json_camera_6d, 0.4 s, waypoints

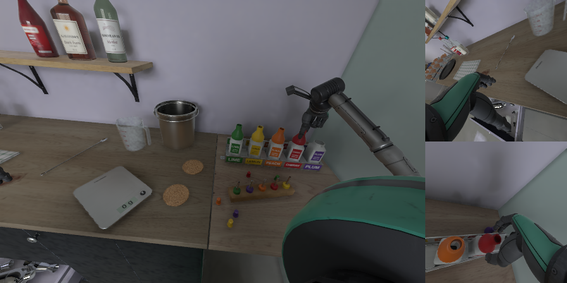R 376 -39 629, -6 82 57, 62 -41 66, 59, tips 15 10 124, 24 84 125, 6 84 126, -10 41 61, -21 40 57. L -492 121 340, -6 83 55, 58 48 -66, 96, tips 15 12 123, 21 -106 124, 4 -106 125, -13 -107 122, -28 -104 102. Base. Head -36 29. Camera 474, 6 -83 -56
{"right": {"position": [0.376, -0.039, 0.629], "rotation": [-0.779, -0.398, 0.485, 0.624, -0.412, 0.663], "gripper": 0.059, "thumb": [0.015, 0.010, 0.124], "index": [0.024, 0.084, 0.125], "middle": [0.006, 0.084, 0.126], "ring": [-0.010, 0.041, 0.061], "little": [-0.021, 0.040, 0.057]}, "left": {"position": [-0.492, 0.121, 0.340], "rotation": [0.812, -0.282, 0.511, 0.580, 0.481, -0.657], "gripper": 0.096, "thumb": [0.015, 0.012, 0.123], "index": [0.021, -0.106, 0.124], "middle": [0.004, -0.106, 0.125], "ring": [-0.013, -0.107, 0.122], "little": [-0.028, -0.104, 0.102]}, "base": [0.000, 0.000, 0.000], "head": [-0.623, 0.504]}

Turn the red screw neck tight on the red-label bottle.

{"right": {"position": [0.375, -0.036, 0.631], "rotation": [-0.992, 0.000, -0.129, -0.106, -0.567, 0.817], "gripper": 0.060, "thumb": [0.015, 0.009, 0.124], "index": [0.024, 0.084, 0.125], "middle": [0.006, 0.084, 0.125], "ring": [-0.010, 0.039, 0.065], "little": [-0.021, 0.040, 0.059]}, "left": {"position": [-0.492, 0.121, 0.341], "rotation": [0.812, -0.282, 0.511, 0.580, 0.483, -0.656], "gripper": 0.096, "thumb": [0.015, 0.012, 0.123], "index": [0.021, -0.106, 0.124], "middle": [0.004, -0.106, 0.125], "ring": [-0.013, -0.107, 0.122], "little": [-0.028, -0.104, 0.102]}, "base": [0.000, 0.000, 0.001], "head": [-0.622, 0.504]}
